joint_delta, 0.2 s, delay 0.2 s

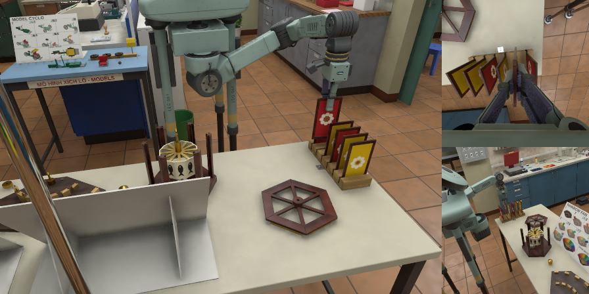R joints -102 110 72 100 67 103 96, 535 346 203, 0 1 -100, -99 17 0, 4. Torso joints 600. Base. Camera 1348 -186 644, -82 18 -54, 23 97 -3

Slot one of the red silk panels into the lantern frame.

R523523420588423523468496
